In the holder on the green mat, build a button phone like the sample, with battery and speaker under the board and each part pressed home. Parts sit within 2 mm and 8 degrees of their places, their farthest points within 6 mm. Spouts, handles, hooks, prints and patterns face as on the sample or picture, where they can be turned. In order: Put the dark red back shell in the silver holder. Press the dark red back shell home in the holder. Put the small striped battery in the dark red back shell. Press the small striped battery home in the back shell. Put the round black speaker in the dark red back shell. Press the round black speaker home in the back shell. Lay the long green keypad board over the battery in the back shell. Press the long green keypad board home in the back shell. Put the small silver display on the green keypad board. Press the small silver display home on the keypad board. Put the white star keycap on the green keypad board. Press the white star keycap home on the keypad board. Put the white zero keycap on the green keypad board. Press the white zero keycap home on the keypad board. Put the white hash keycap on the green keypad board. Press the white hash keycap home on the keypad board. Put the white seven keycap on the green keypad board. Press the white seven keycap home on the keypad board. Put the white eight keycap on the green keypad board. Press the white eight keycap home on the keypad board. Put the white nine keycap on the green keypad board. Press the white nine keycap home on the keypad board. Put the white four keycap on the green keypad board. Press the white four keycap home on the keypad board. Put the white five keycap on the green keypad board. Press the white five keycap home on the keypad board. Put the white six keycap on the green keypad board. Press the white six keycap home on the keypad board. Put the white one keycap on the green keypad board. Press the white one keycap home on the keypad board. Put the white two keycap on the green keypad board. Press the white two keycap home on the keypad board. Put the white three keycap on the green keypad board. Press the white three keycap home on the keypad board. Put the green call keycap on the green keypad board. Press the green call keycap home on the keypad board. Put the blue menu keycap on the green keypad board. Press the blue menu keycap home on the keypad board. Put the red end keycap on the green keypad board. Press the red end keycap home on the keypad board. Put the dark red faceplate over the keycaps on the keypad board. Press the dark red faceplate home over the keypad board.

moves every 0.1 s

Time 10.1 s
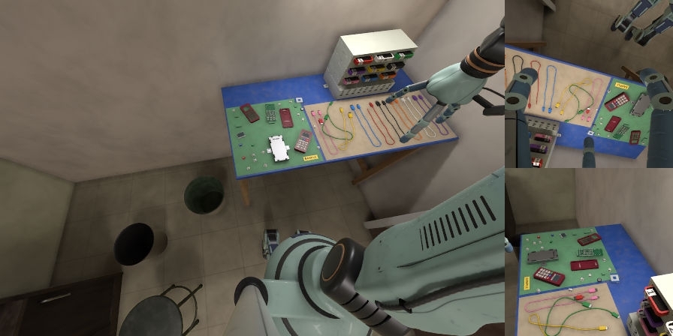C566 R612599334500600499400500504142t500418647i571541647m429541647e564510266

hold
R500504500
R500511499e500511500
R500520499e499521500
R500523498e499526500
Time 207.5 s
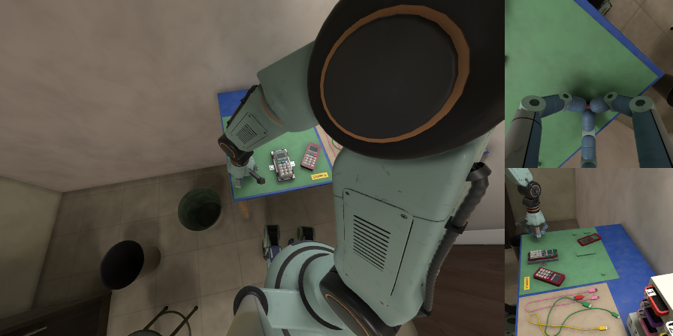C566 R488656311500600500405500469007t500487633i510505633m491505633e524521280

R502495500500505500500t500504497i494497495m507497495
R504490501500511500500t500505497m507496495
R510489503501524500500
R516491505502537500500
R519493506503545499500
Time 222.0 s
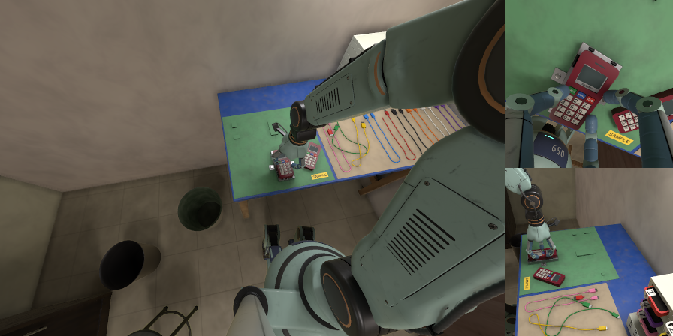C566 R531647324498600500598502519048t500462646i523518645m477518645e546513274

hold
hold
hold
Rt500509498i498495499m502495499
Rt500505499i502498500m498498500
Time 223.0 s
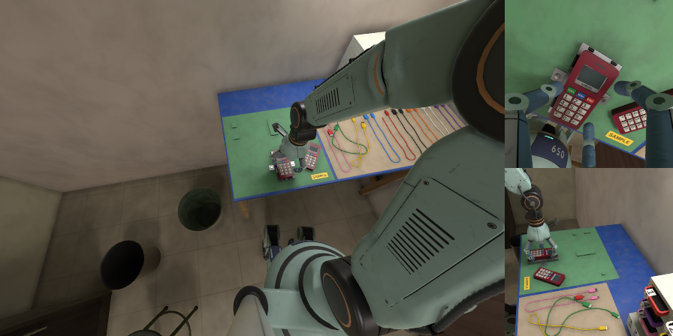C566 R531647324498600500598502519080t500451647i541524647m458524647e546514274

Rt500496500
Rt500501500
Rt500503500
hold
R500498500
R500495501
R503492502500500496500
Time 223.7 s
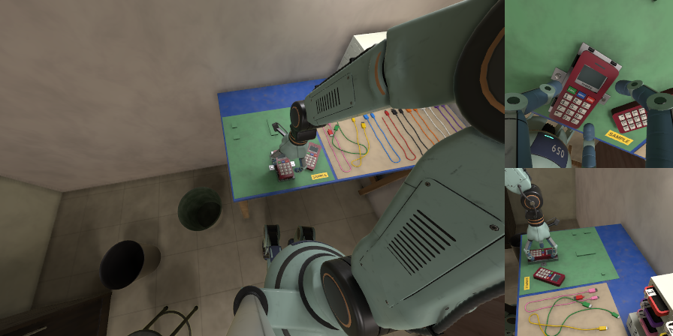C566 R531646324498600500598502519081t500451647i542524647m458524647e546513273

R507491505501500492500
R514494511501500494500
R521498515
R516503512
R506506504
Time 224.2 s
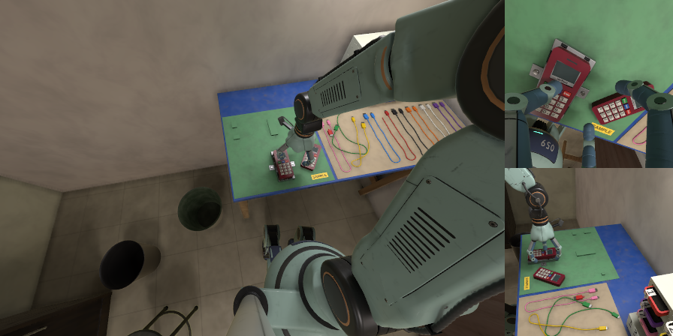C566 R538644329505600501598495520081t500451647i542524647m458524647e547514274

R500507500
R500508500
R500510500
R501515500
R501517500
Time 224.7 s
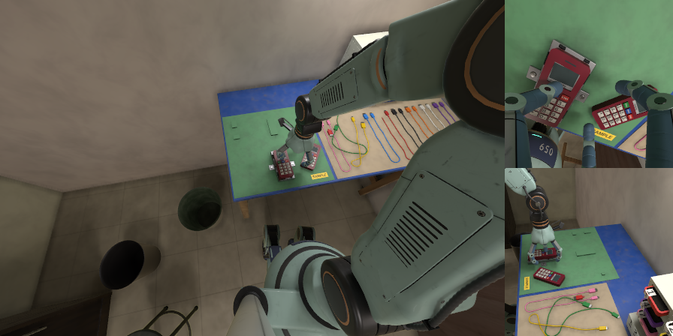C566 R538646330503600501598497520080t500452645i542524647m458524647e547515277

R501517500
Rt500498503
hold
Rt500496504
R503515501t500495504
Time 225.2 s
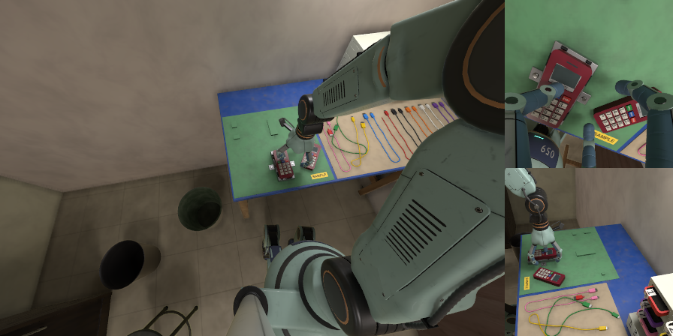C566 R538647330500600501598500520079t500454645i542524647m458524647e547515278

R503514501t500490504i503502500m497502500
R502506501t500478503i511507500m488507500
R502495501t500475502
R501490500501501493500t500474500
R499485499t500493498
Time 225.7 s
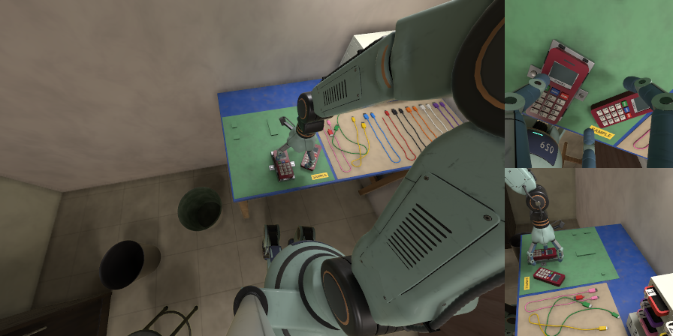C566 R539644329504600501598496520111t500431648i552530647m447531647e547514274

R495476495500500498500t500506499
R491469492500500501500t500509499
R487469489500500503500
R486474488499500503500
R489482491499500502500
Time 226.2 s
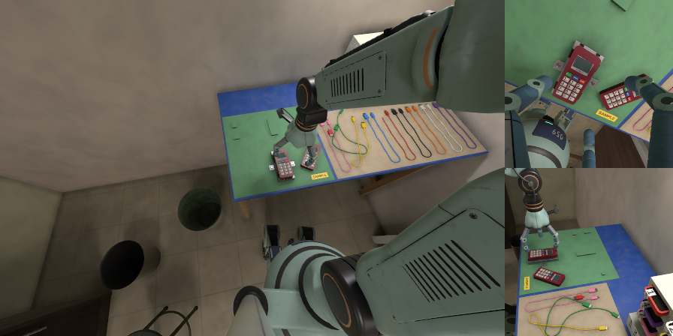C566 R534630325502600501598498520108t500438646i553531647m446531647e548508262

R492489494499501502500
hold
R499499499
hold
hold
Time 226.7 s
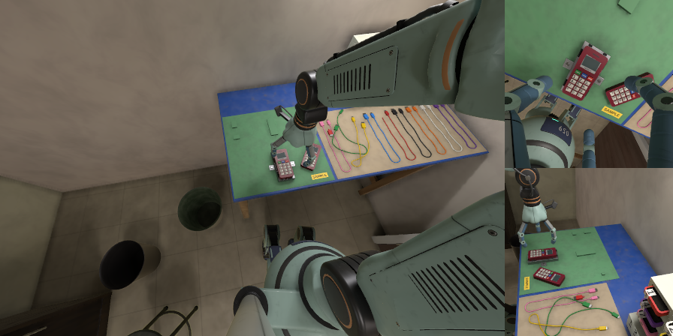C566 R531627323500600500598500519108t500438646i553531647m446531647e549508259

hold
hold
hold
hold
hold
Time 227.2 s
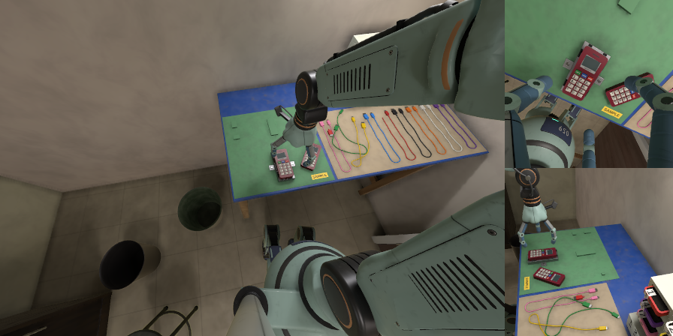C566 R531627323500600500598500519108t500438646i553531647m446531647e549508259

done
